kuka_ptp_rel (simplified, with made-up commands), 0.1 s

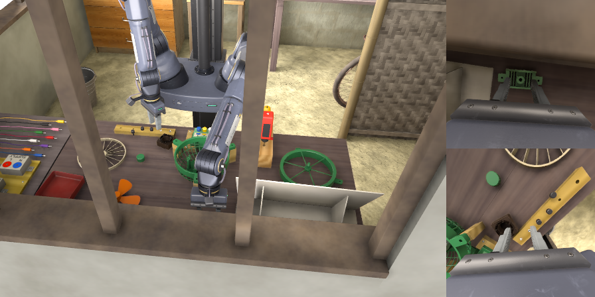R joints -34 37 -28 140 -18 10 73, 283 -160 92, 0 0 -100, -70 -71 0, 41. L joints -6 78 1 40 -29 52 22, 721 117 63, 26 1 -97, 4 -100 0, 44. Torso joints 580. Base. Camera 1463 226 1085, -73 -7 -68, -10 99 1

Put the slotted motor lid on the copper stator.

L: PTP_REL {A1 0.09, A2 0.37, A3 -0.03, A4 -0.21, A5 -0.01, A6 -0.19, A7 -0.02}
